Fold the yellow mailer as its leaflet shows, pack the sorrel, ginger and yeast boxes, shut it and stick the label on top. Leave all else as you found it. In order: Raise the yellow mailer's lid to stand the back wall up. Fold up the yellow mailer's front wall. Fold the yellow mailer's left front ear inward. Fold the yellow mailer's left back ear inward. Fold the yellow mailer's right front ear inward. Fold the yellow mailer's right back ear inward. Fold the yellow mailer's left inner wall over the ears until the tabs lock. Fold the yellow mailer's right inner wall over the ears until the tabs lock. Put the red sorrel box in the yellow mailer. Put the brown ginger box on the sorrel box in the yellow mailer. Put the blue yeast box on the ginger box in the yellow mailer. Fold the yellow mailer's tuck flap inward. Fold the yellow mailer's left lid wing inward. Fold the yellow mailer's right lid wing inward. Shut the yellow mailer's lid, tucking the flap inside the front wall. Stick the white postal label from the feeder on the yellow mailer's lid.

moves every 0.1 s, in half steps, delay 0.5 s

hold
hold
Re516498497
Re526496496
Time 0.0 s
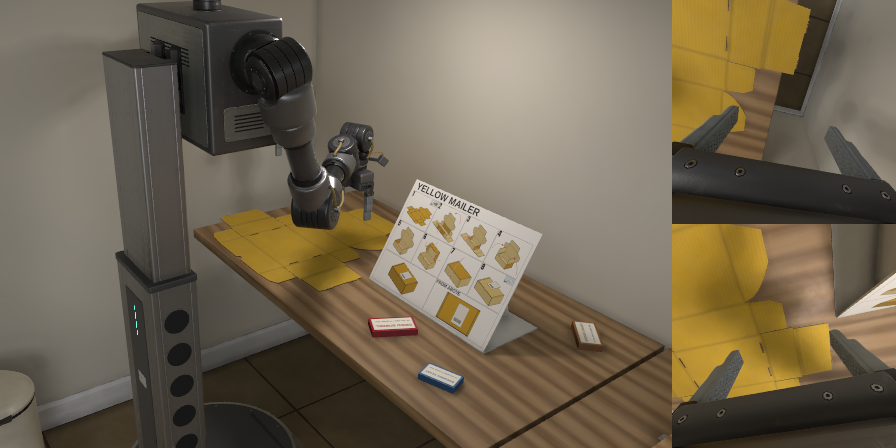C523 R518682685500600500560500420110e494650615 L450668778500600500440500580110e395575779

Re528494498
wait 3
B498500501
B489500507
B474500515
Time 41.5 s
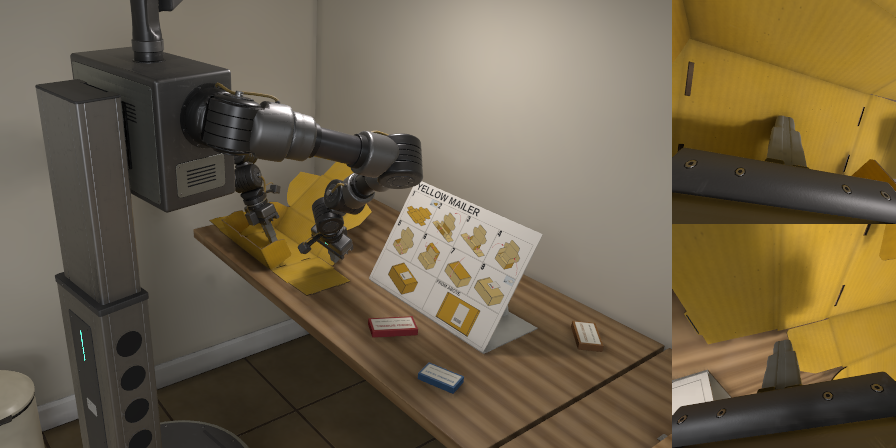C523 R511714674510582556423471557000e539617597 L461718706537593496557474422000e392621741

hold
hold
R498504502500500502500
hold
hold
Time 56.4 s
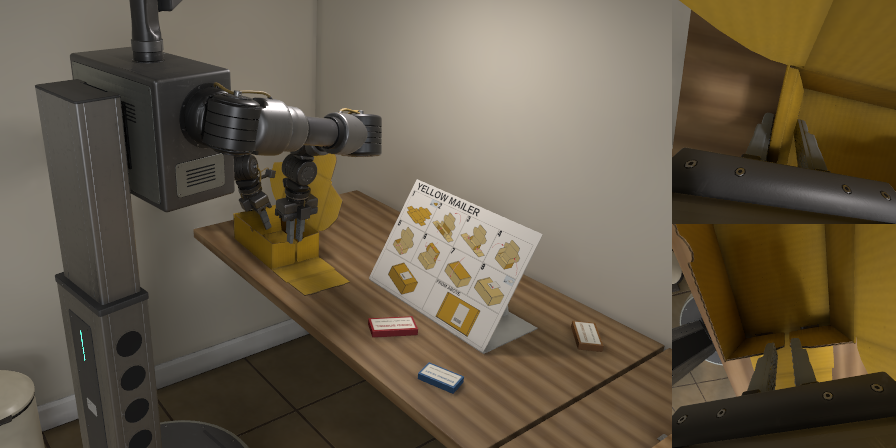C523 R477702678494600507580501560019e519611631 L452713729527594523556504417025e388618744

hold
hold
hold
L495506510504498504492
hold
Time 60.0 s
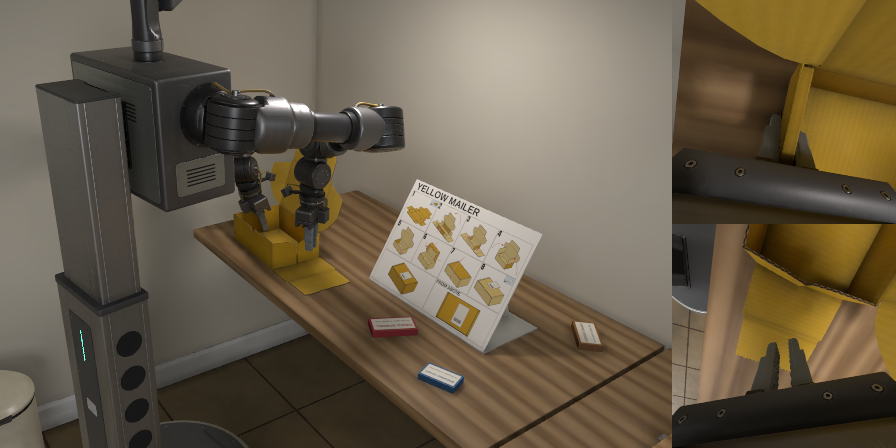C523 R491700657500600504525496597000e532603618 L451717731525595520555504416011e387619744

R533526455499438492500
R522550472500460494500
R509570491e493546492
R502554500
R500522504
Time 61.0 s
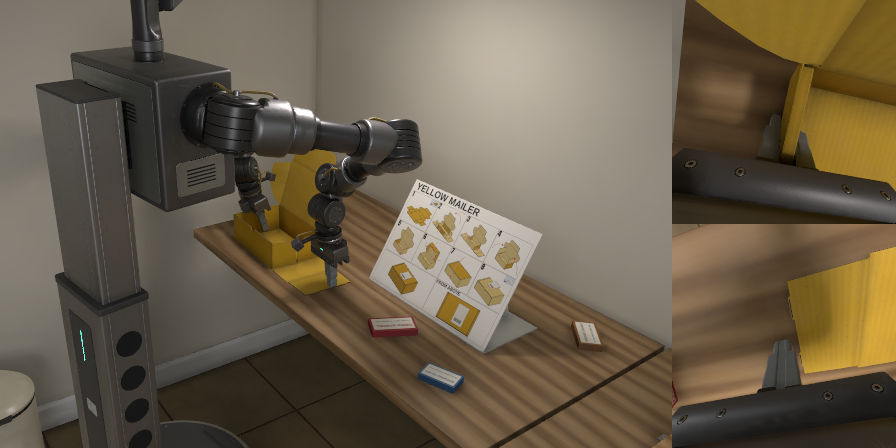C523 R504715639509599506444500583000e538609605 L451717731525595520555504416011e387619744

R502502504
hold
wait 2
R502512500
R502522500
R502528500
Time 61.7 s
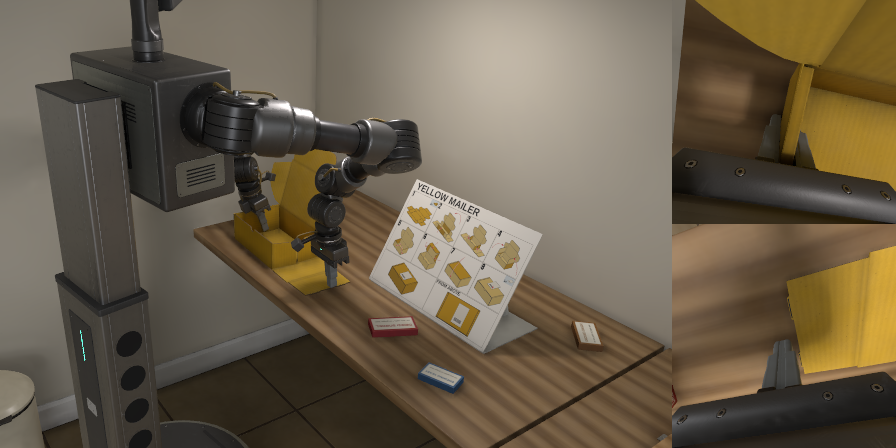C523 R505715639509599506444500583000e538609605 L451717731525595520555504416011e387619744

R502526502
R497518508
R493508515
R490508521
R488508523
R490504521
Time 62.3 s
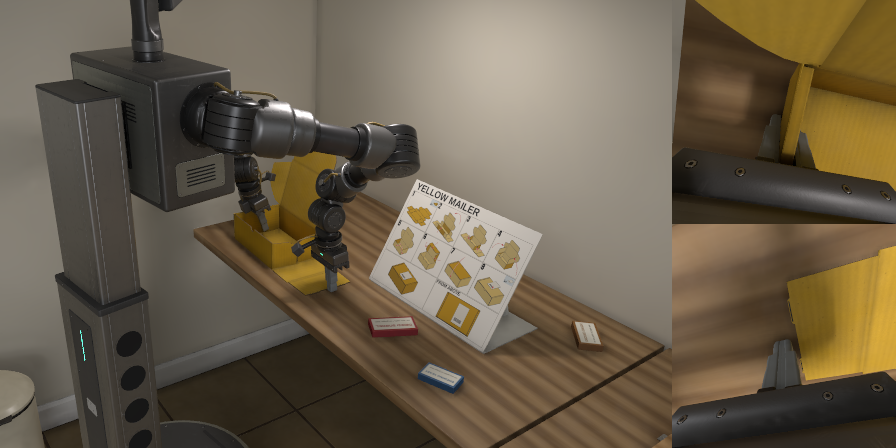C523 R505720639509599506444500583000e537612605 L451717731525595520555504416011e387619744

R493500515
R493490515
R491476517
R489466519506500502500
R486462523512500503500
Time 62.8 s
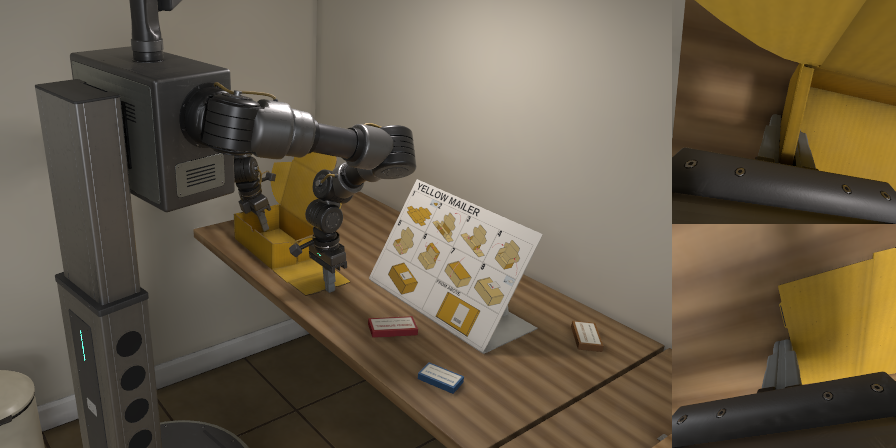C523 R503720641510599504444502583000e535613608 L451717730525595520555504416011e387619744

R484460527516500503500
R480460532518500503500 L504512500
R473460542518500503500
R473464542516500505500e500482506
R493476513508500505500e509480489
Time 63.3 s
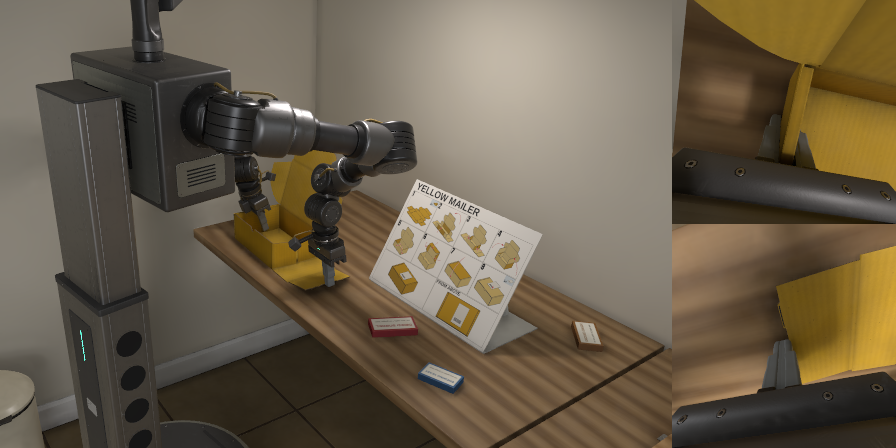C523 R503714642510599507444500583000e537609608 L451717731525595520555504416011e387619744

R518498473500498504500
R535534453492498505500
R531564458490500505500
R516576477490500503500
R502564500492500503500
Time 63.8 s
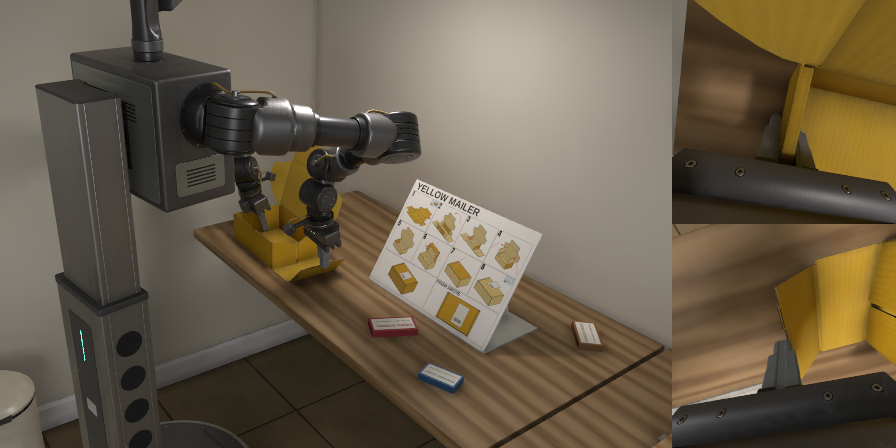C523 R500704646508598517445490583000e538603608 L451717731525595520555504417011e387619744

R493538515
R489514519502500502500
R489494515513500507500
R491482515525500516500
R489474517532500520500
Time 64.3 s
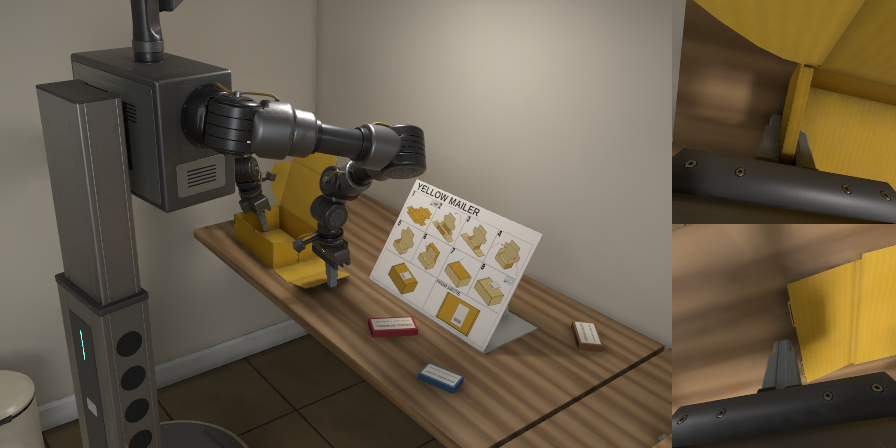C523 R504718640506599510444495583000e539612601 L451717731525595520555504417011e387619744

R487470519533500517500e525498414
R486466521535502515500
R486468521533502513500
R491480515523502508500
hold
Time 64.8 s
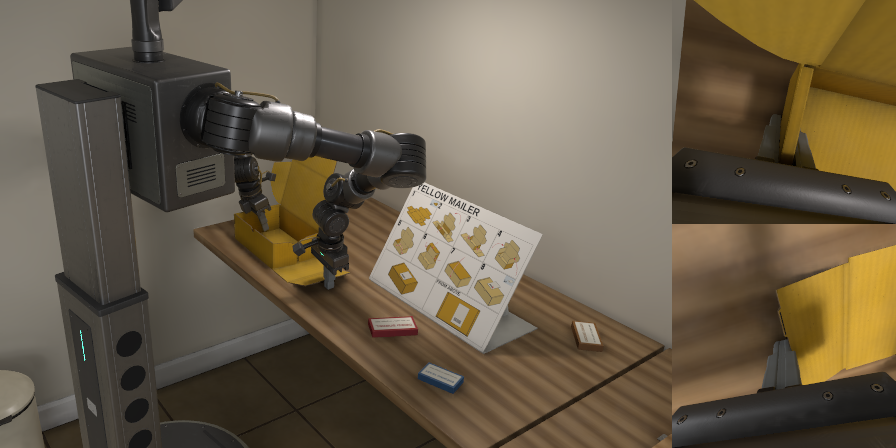C523 R502717643497597524446478581000e542614591 L451717731524595521555504417011e387619744

R500500504
hold
hold
hold
R491478519508502499510
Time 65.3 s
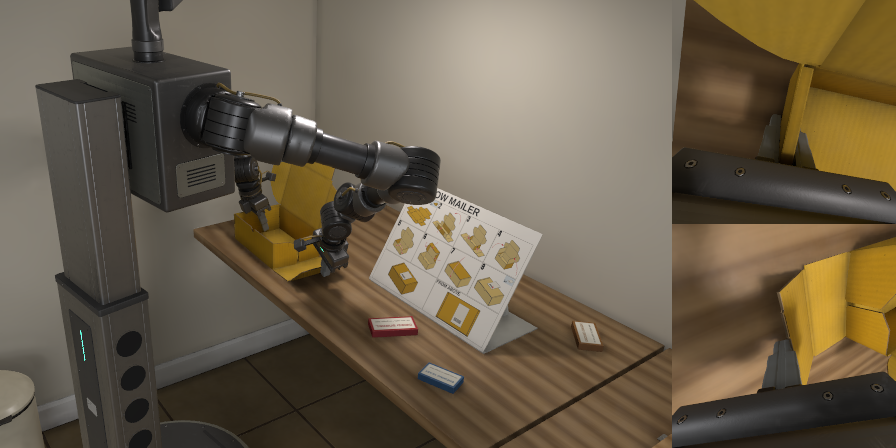C523 R499710647489589545450456575000e545615576 L451717731525595521555504417011e387619744

R481454538516506499540
R475442544518508495539
R475442544513508489540
R471446546511510487526e495486561
R468454553509510487500
R464468559509510487500
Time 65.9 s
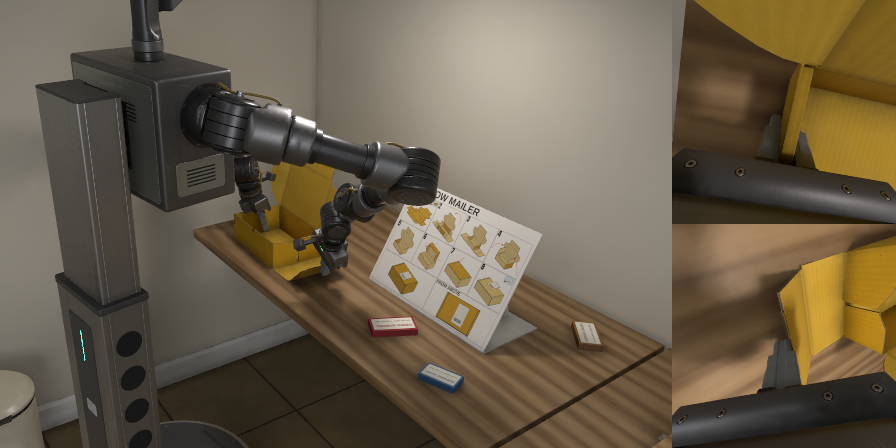C523 R498707649490587548450454573010e545615576 L451717731525595521555504417011e387619744

R465480563509508485511
R463492565507508487500
R463502565507508489500
R463514567505506490500e447516594
R465522565503504492500e446520580
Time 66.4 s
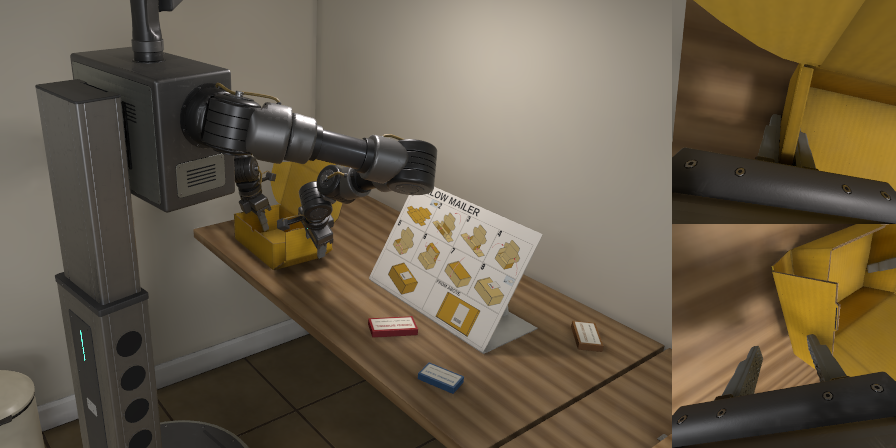C523 R491694660502581558452450572057e543613591 L451717731524595521555504417011e387619744

R472532554504504494500e454524558
R481542542502504496497e463530535
R494550529494502494500
R506554520485500491469
R517554511471498482500
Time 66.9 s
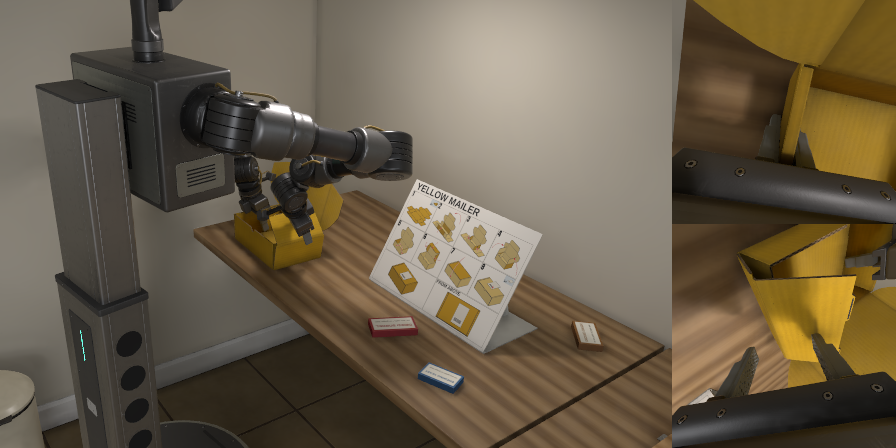C523 R481693677514576563451450572068e530616615 L451717731524595521555504417011e387619744

R517552511456498477500
R515542515442498476500e409502589
R515534511436498479492e403468600
R514524503449498492494e431458573
R510524497468500504490e467470537
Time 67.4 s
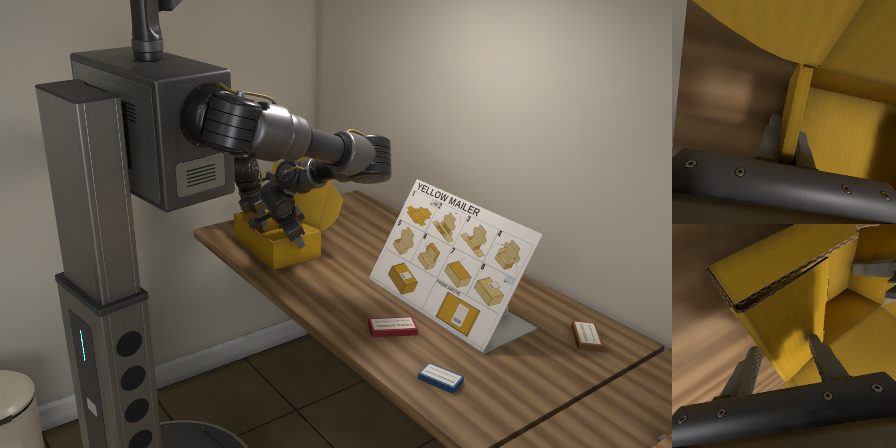C523 R479704684521579558450458575047e521623623 L451717731524595521555504417011e387619744

R512518493485500507500e495484510
R511510491494500502490
R508504493498500502490
R509502491498500500490
R510500493500500500490
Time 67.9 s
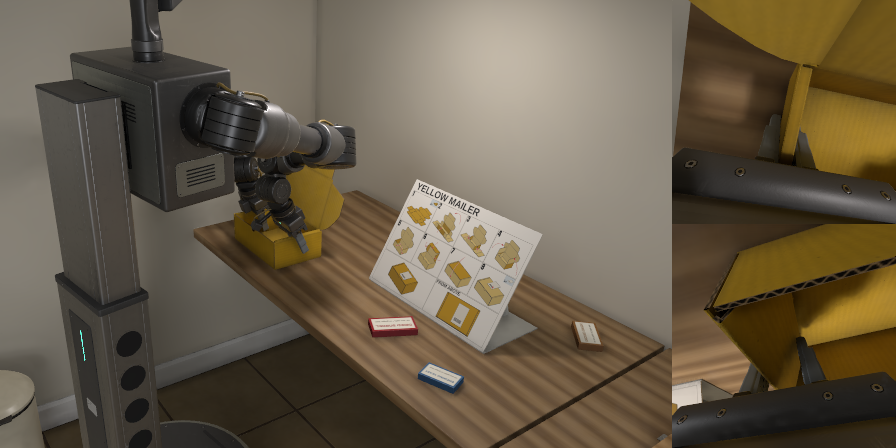C523 R483712684534592518444504583031e503619641 L451717731524595521556504417011e387619744

R508500495500500498491 L502512500
hold
R506498500
hold
hold
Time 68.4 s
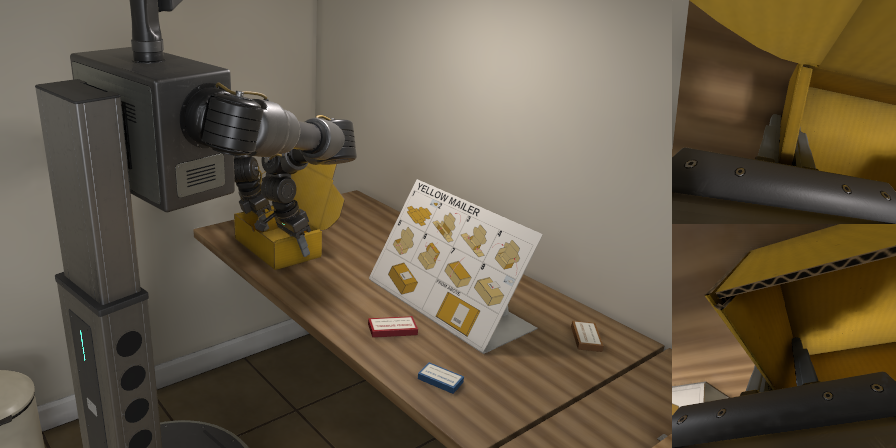C523 R484714682531594515444505583016e505618640 L451717731524595521556504417011e387619744

hold
hold
hold
hold
hold
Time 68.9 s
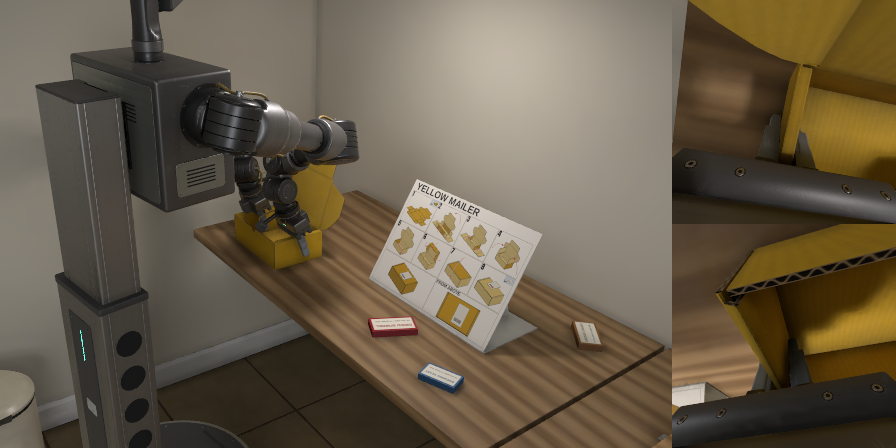C523 R484714682530594516444505582012e505618640 L451717731524595521556504417011e387619744

hold
hold
hold
hold
hold
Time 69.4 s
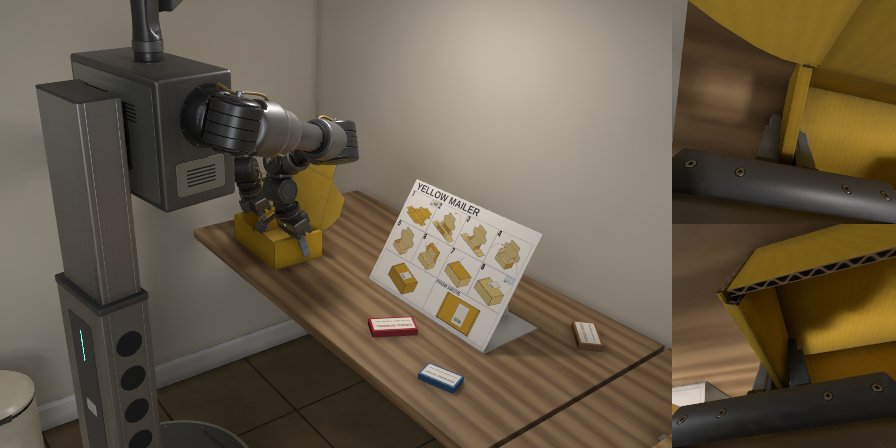C523 R484714682531594515444505582012e505618640 L451717731524595521556504417011e387619744

hold
R506498506498500498497
R509498511
R509498509498500498500
hold
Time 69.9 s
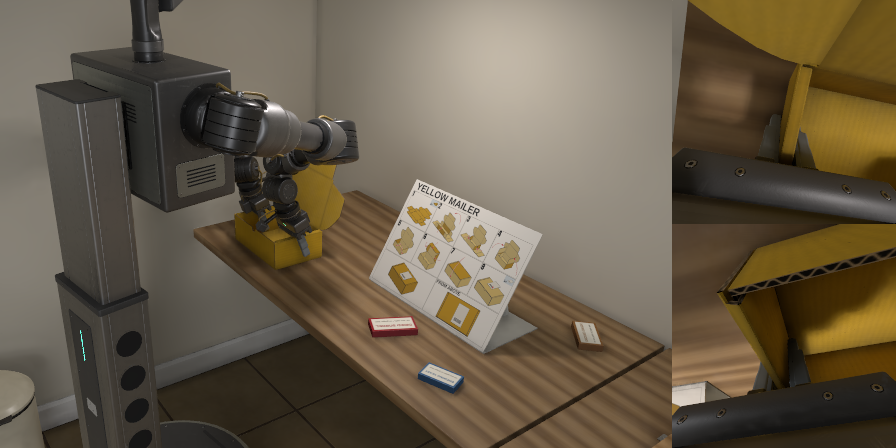C523 R485714682531594515444505582011e505618640 L451717731524595521556504417011e387619744

R504502504
R502504504
R502512504
R502518504
R502524504
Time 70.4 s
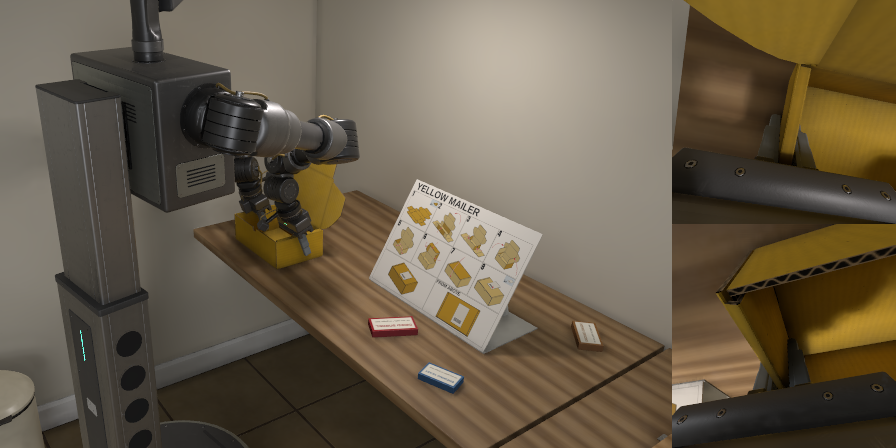C523 R485713683530594516443505582011e506617640 L451717731524595521557504418011e387619744

R502532502496502498504
R500536502
R500538502
R502538502
hold
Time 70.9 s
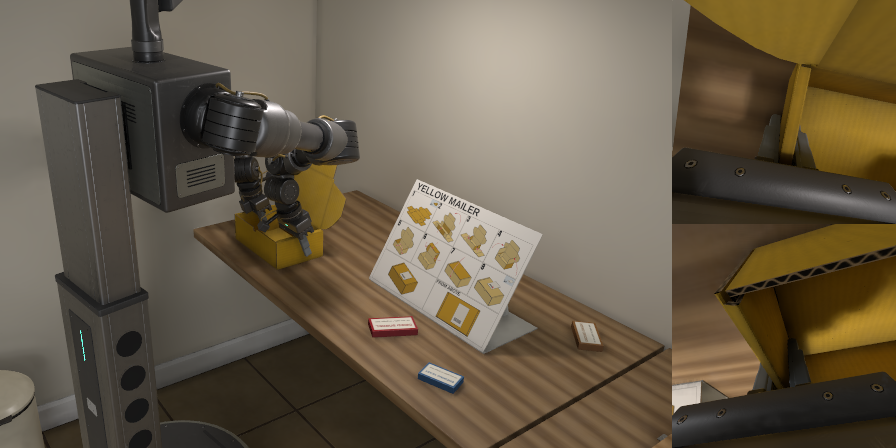C523 R486714683530594516442504582012e506618639 L451717731524595522557505418011e388619744

hold
hold
R504518504
R504508504
R504506504
